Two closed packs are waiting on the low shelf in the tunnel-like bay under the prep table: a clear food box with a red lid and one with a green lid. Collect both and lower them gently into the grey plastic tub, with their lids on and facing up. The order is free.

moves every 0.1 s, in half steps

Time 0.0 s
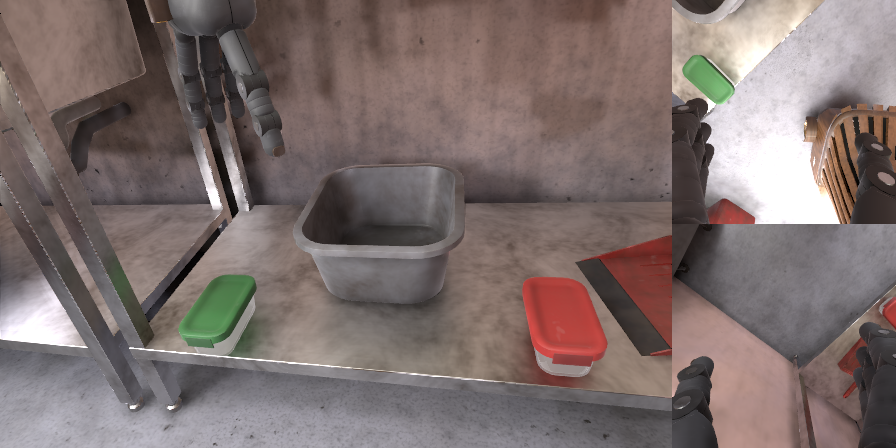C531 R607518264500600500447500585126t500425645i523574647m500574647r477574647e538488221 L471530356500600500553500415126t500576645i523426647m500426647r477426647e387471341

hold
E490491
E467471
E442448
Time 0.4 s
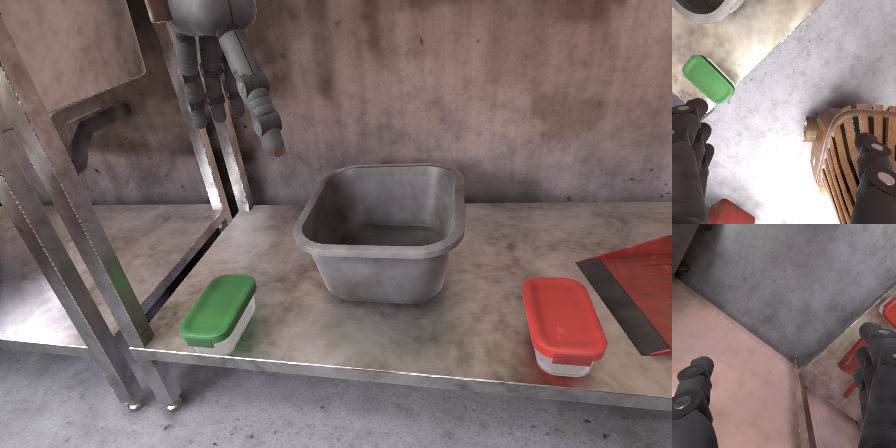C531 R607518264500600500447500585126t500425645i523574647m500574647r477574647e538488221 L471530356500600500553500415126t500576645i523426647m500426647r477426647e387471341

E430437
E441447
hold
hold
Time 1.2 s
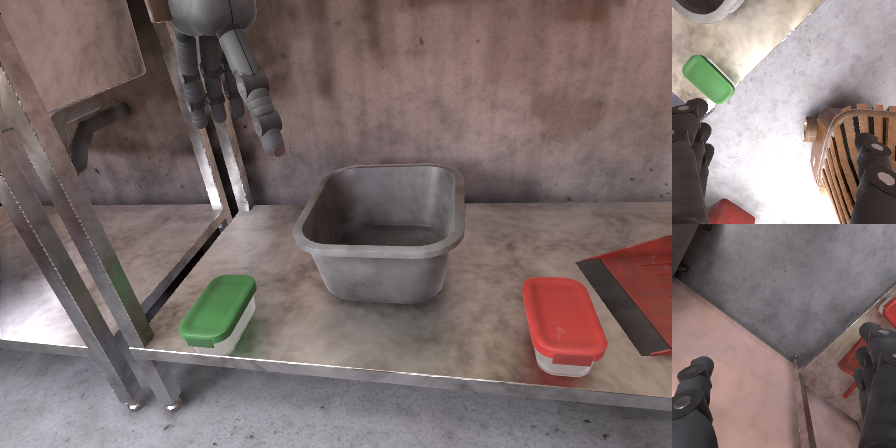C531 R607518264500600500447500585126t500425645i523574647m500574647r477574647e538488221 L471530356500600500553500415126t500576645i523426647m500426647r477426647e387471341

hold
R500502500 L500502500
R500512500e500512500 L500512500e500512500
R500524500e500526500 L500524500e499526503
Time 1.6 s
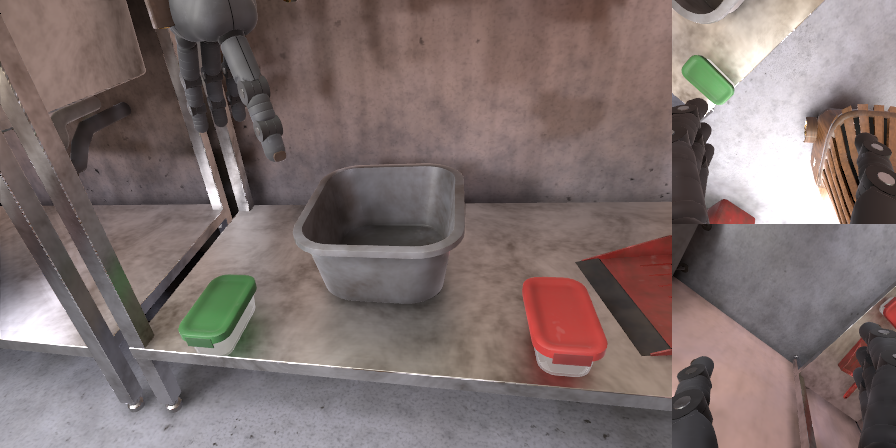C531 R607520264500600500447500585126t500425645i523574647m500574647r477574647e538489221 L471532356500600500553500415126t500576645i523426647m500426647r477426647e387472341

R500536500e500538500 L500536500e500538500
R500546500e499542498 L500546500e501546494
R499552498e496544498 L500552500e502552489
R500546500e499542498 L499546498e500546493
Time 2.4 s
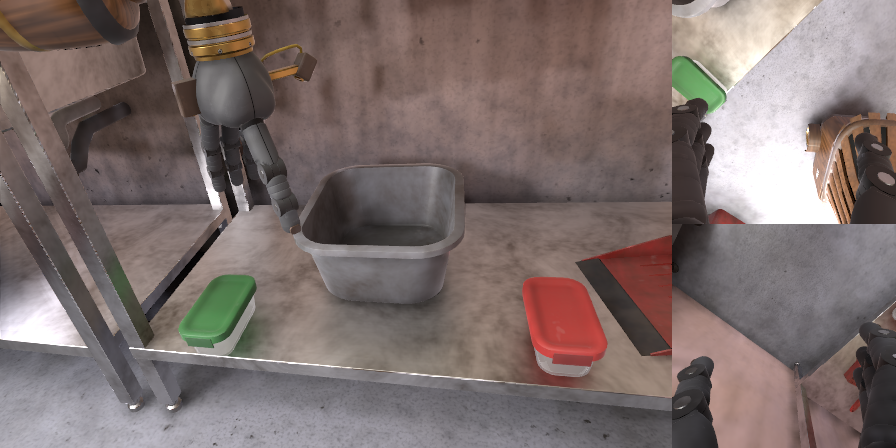C531 R607539264500600500447500585126t500425645i523574647m500574647r477574647e538507221 L471551356500600500553500415126t500576645i523426647m500426647r477426647e387491339

R500538500e500540500 L500538500e501540502
R499540498e500542500 L499540498e499542498
R500540500e500542500 L499540498e500542500
R500540500e500542500 L500540500e500542500
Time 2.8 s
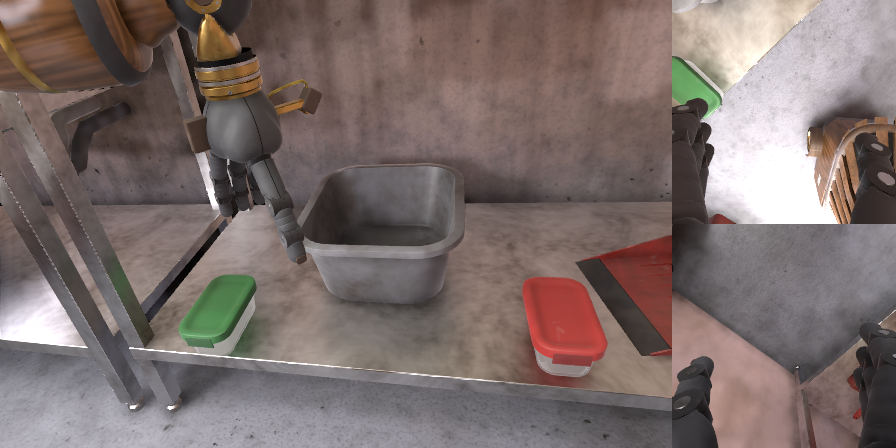C531 R607548264500600500447500585126t500425645i523574647m500574647r477574647e538516221 L471560356500600500553500415126t500576645i523426647m500426647r477426647e387500339

R500540500e500542500 L500540500e500542500
R500536500e500542500 L500538500e499538503
R500528500e503540501 L500528500e497530514
R500514500e501526502 L500514500e498516511
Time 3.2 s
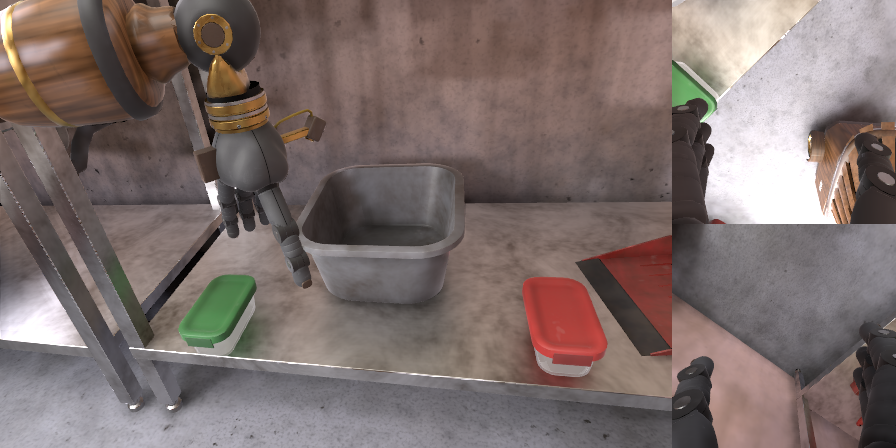C531 R607556264500600500447500585126t500425645i523574647m500574647r477574647e538525221 L471568356500600500553500415126t500576645i523426647m500426647r477426647e387508341

hold
hold
hold
hold
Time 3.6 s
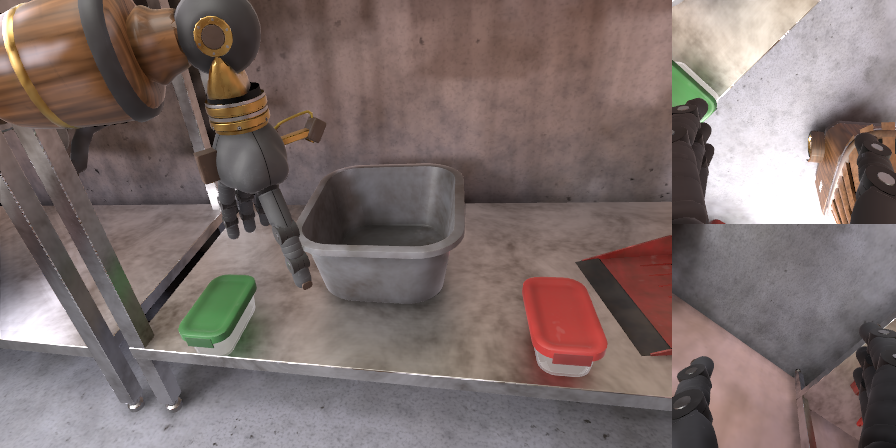C531 R607556264500600500447500585126t500425645i523574647m500574647r477574647e539525221 L471568356500600500553500415126t500576645i523426647m500426647r477426647e387508341

hold
L490518514501494502500
L480536528501486502500
L470550541503480501500
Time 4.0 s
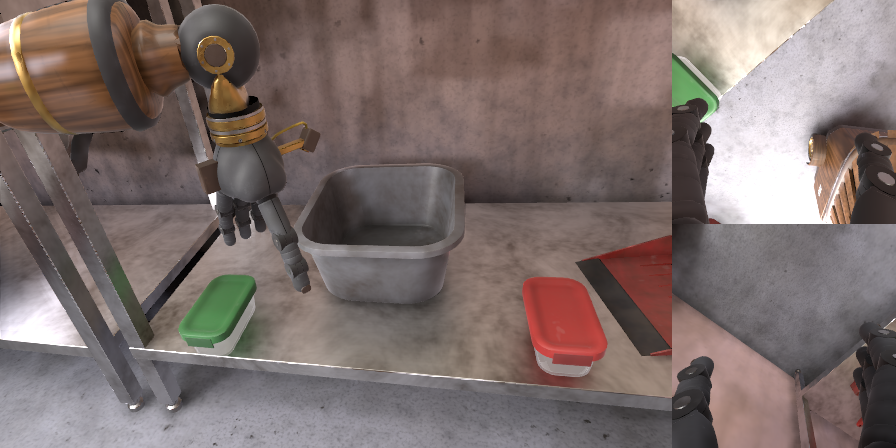C531 R607556264500600500447500585126t500425645i523574647m500574647r477574647e539525221 L468573360499600500559501419126t500576645i523426647m500426647r477426647e386507342

L462558549504476502500
L455564556506474501500
L449568560504472499500
L444568561506470498500
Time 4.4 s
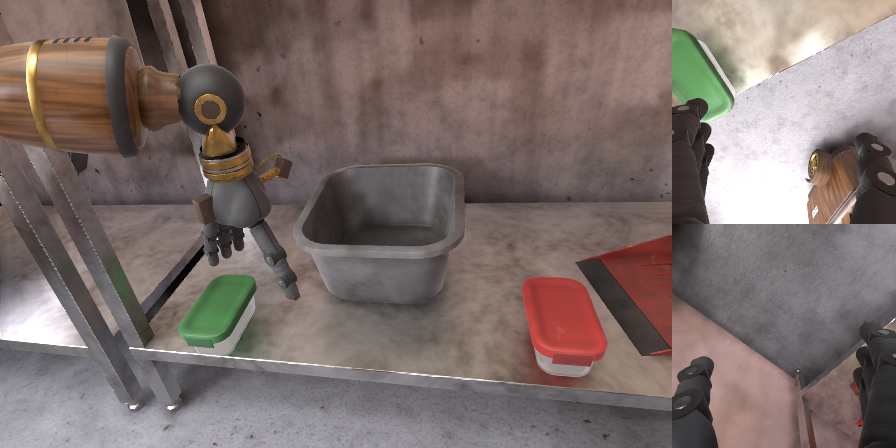C531 R607556264500600500447500585126t500425645i523574647m500574647r477574647e539525221 L458587372498600503574503433126t500576645i523426647m500426647r477426647e382503343

L441566560506470498500
L439562559507470496500
L439560559508470495500
L434560560508470495500
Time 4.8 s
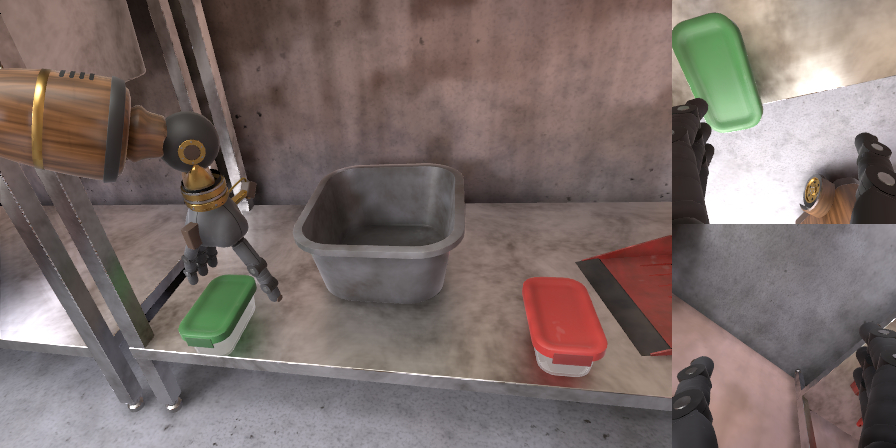C531 R607556264500600500447500585126t500425645i523574647m500574647r477574647e539525221 L444601386500600507588504452126t500576645i523426647m500426647r477426647e380501344

L432558557509470492500
L433552554509472492500
L435546550510474493500
L443536540510476493500
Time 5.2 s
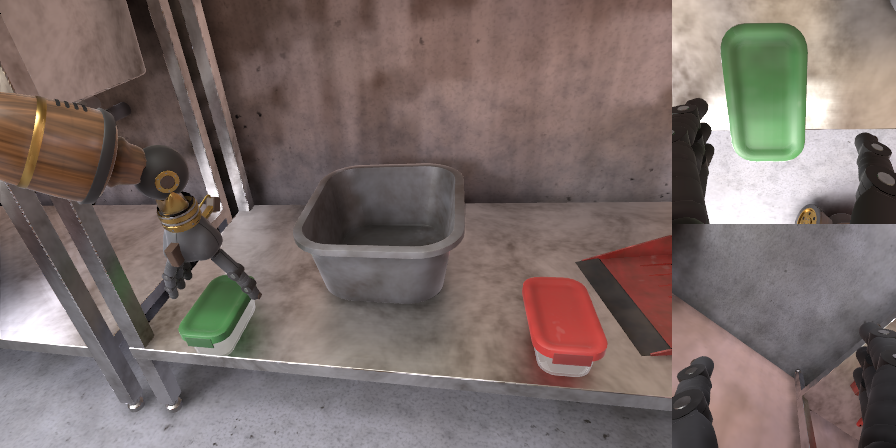C531 R607556264500600500447500585126t500425645i523574647m500574647r477574647e539525221 L430612397503599514596501472126t500576645i523426647m500426647r477426647e380501343

L455528530508482495500
L475516516505490497500
L492504505
hold
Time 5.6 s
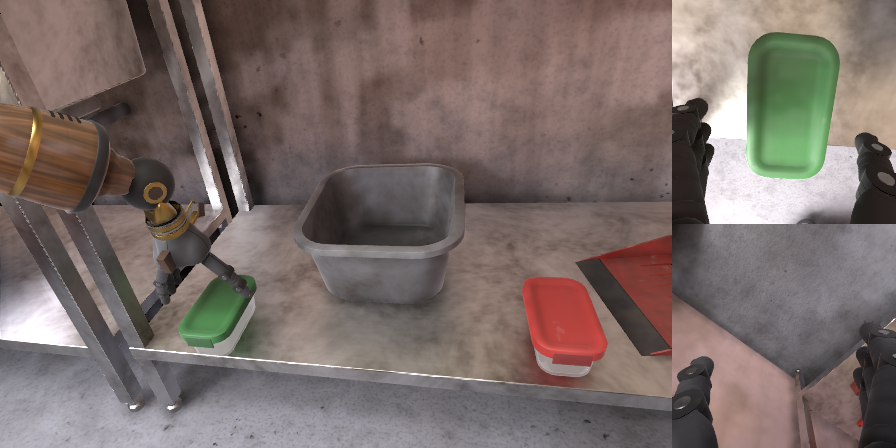C531 R607556264500600500447500585126t500425645i523574647m500574647r477574647e539525221 L425615400504598517598500478126t500576645i523426647m500426647r477426647e380502342

hold
L508520504t500496500i500504500m500504500r500504500
L513540508t500488500i500512500m500512500r500512500
L513556508t500488500i500512500m500512500r500512500
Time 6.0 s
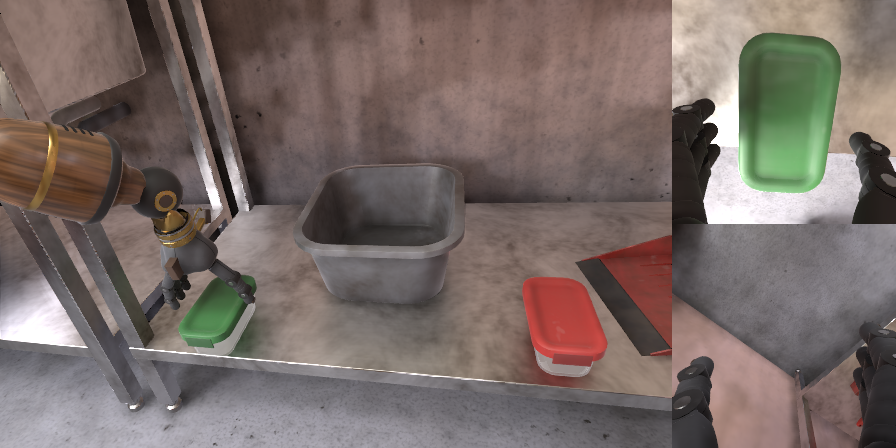C531 R607556264500600500447500585126t500425645i523574647m500574647r477574647e539526221 L427621402504598517598500478116t500568646i523435647m500435647r477435647e384507340

L507562510t500490500i500511500m500511500r500511500
L504554509t500493500i500511500m500511500r500511500
L502540506501500502500t500494500i500511500m500511500r500511500
L501520502t500494500i500511500m500511500r500511500
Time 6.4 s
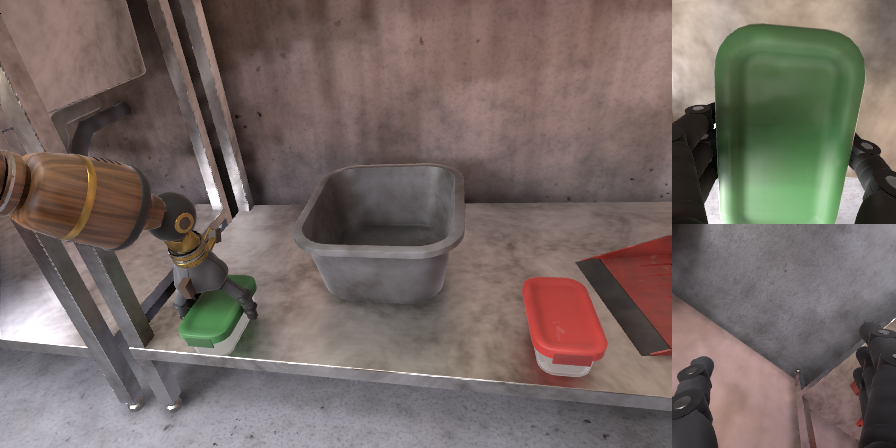C531 R607556264500600500447500585126t500425645i523574647m500574647r477574647e539525221 L427632403504599517598500478094t500559646i523448647m500448647r477448647e394516337

L500506500t500493499i500511500m500511500r500511500
Lt500492499i500510500m500509500r500509500
Lt500504500i500498500m500504500r500504500
Lt500500501i500501500m500500499r500499500
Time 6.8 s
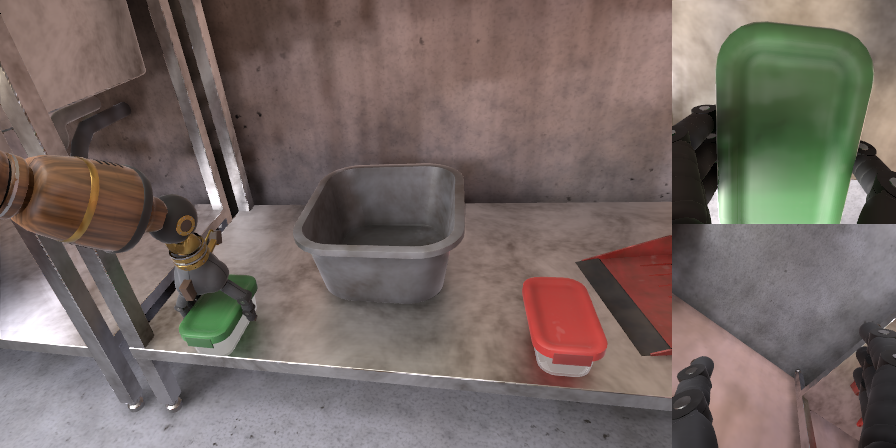C531 R607556264500600500447500585126t500425645i523574647m500574647r477574647e539525221 L427632403503598517598500478087t500560645i523451647m500455647r477455647e395517337

Lt500494501i500502500m500501500r500501500
Lt500488501i500505500m500502500
Lt500488501m500504500r500503500
Li500506500m500505500r500504500
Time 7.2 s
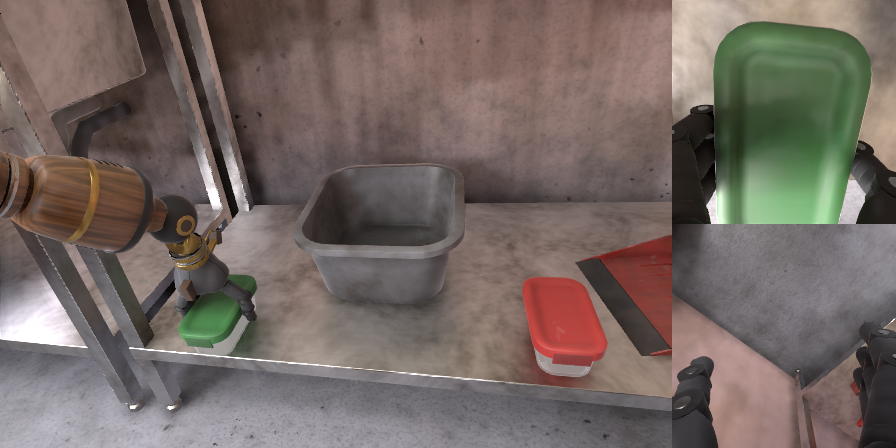C531 R607556264500600500447500585126t500425645i523574647m500574647r477574647e539525221 L427632403503598517598500478085t500557645i523451647m500454646r477454647e395517337

Lr500505500
hold
hold
L500478500
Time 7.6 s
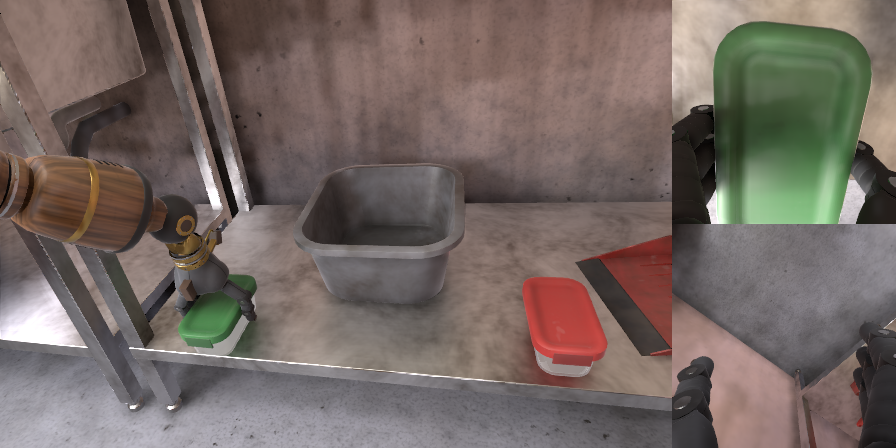C531 R607556264500600500447500585126t500425645i523574647m500574647r477574647e539525221 L427632403503598517598500478085t500557645i523452647m500454646r477454647e395517337

L500458500
L504442502
L511432510499504498500
L523424521499508498500
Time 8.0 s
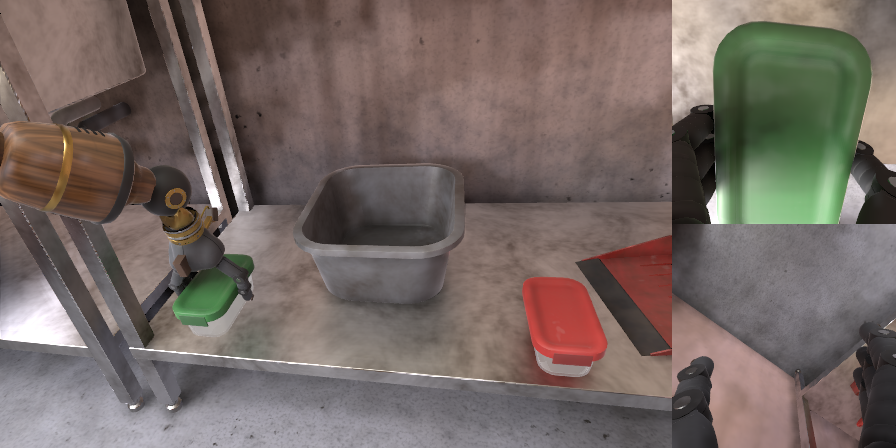C531 R607556264500600500447500585126t500425645i523574647m500574647r477574647e539525221 L429618405504598517597500476085t500557645i523452647m500454646r477454647e387509340

L535418532500512500500
L544416541498514501500
L551416545498518501500
L557420546500520500500
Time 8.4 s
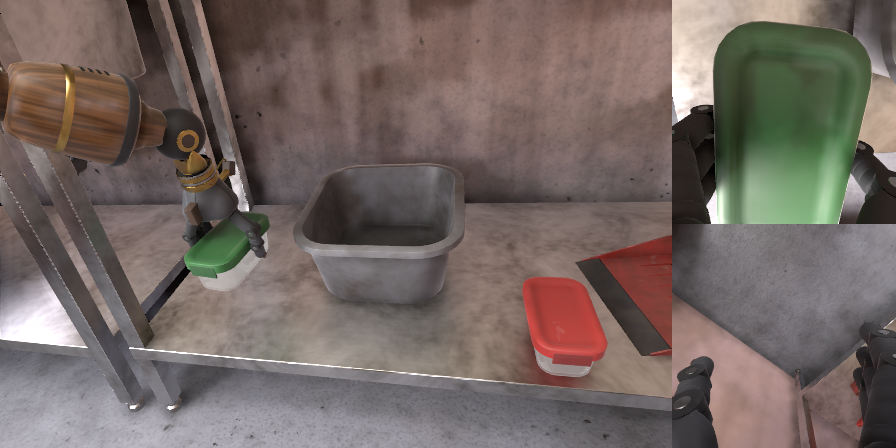C531 R607556264500600500447500585126t500425645i523574647m500574647r477574647e539525221 L439600414506598516594501465085t500557645i523452647m500454646r477454647e385499350

L563424545499522498500
L571434542499524498500
L577444538500528500500
L587462531500532500500
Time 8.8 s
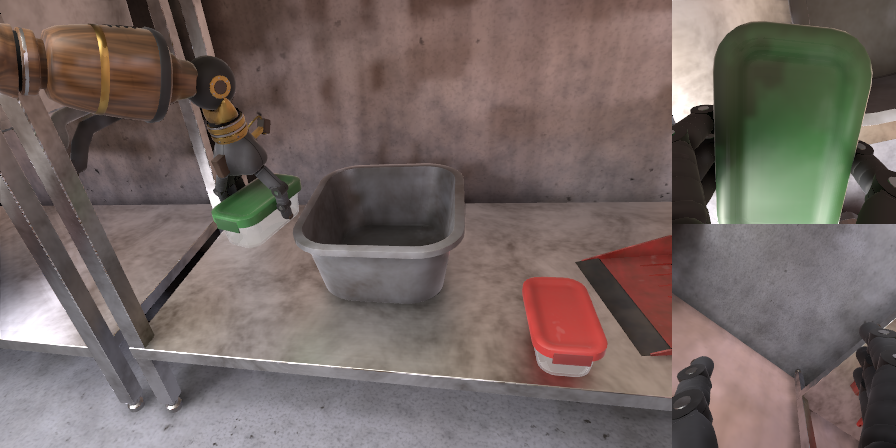C531 R607556264500600500447500585126t500425645i523574647m500574647r477574647e539525221 L455587423509599514585500447085t500557645i523452647m500454646r477454647e392498357

L595474528500536500500
L600488525500538500500
L601496522502538499500
L600502518502536499500
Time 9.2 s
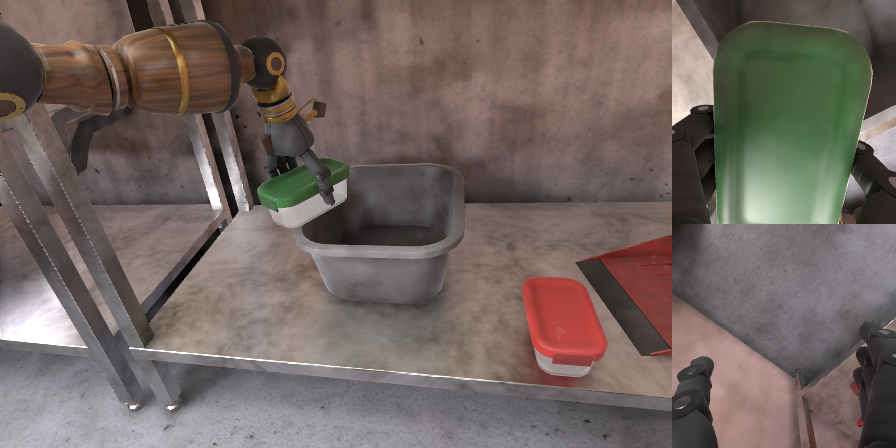C531 R607556264500600500447500585126t500425645i523574647m500574647r477574647e538526221 L477585428513598511566499425085t500557645i523452647m500454646r477454647e412510357

L598506515500536500500
L598508510500538500500
L596508508503538501500
L589508504503534501500
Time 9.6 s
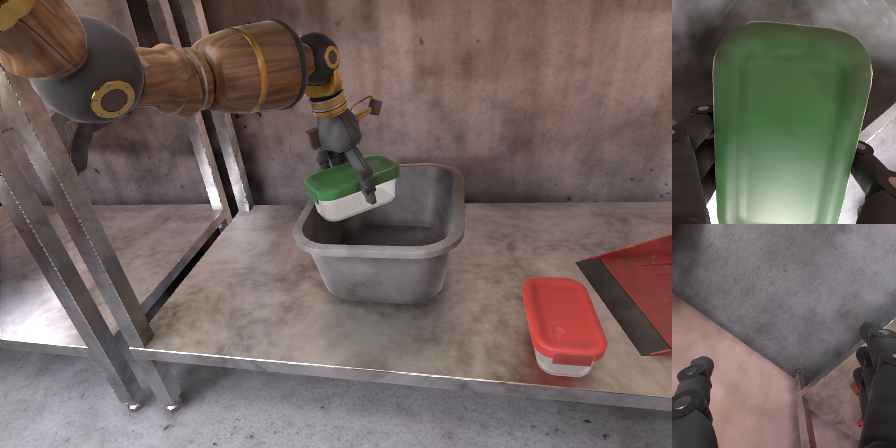C531 R607556264500600500447500585126t500425645i523574647m500574647r477574647e538526221 L496587430515599507546499411085t500557645i523452647m500454646r477454647e437514358

L581506499502530499500
L565504498502526499500
L550502496500522500500
L528500496500512500500
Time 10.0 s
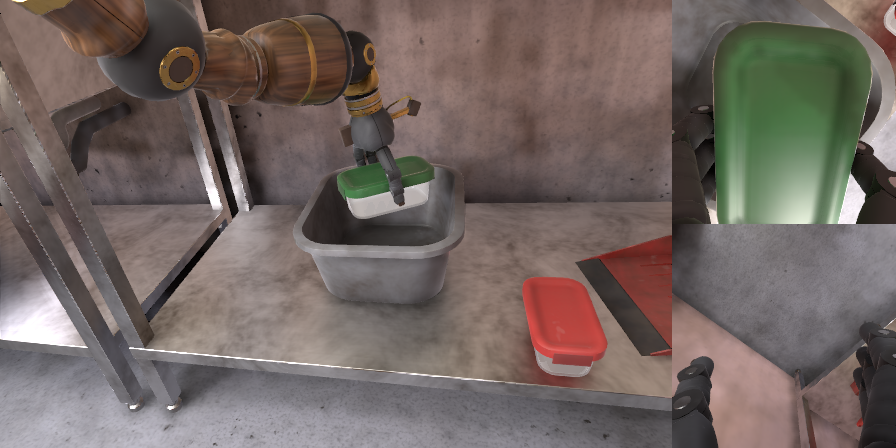C531 R607556264500600500447500585126t500425645i523574647m500574647r477574647e539526221 L512589430517598504526499403085t500557645i523452647m500454646r477454647e453511359

hold
hold
hold
hold
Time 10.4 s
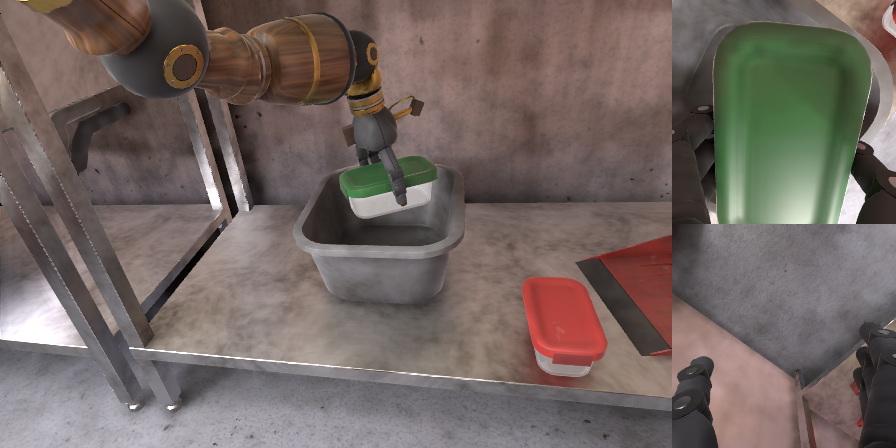C531 R607556264500600500447500585126t500425645i523574647m500574647r477574647e539525221 L512589430517598504525500403085t500557645i523452647m500454646r477454647e454510359

hold
R500502500 L498498501
R500504500
R499508498e500510500 Le496512501
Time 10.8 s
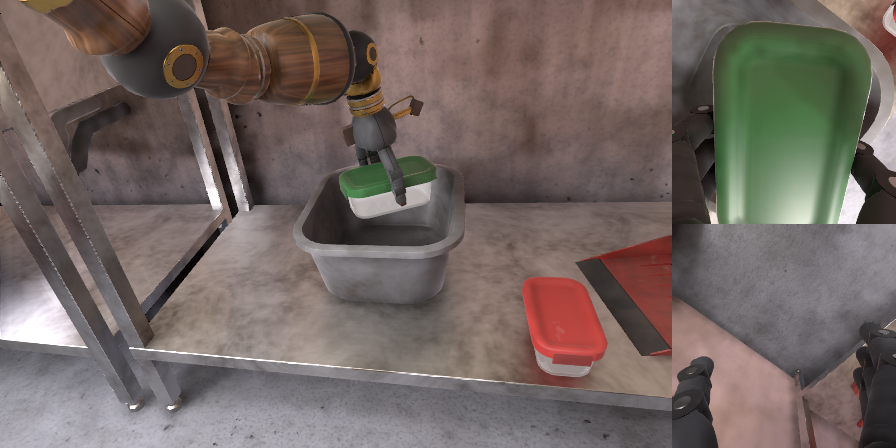C531 R607556264500600500447500585126t500425645i523574647m500574647r477574647e538526221 L512589430517598504525500403085t500557645i523452647m500454646r477454647e454510359

R499512498e500516500 Le493518500
R500516500e500520500 L500498500e491522501
R500516500e500520500 Le491520501
R500520500e500522500 Le491524501
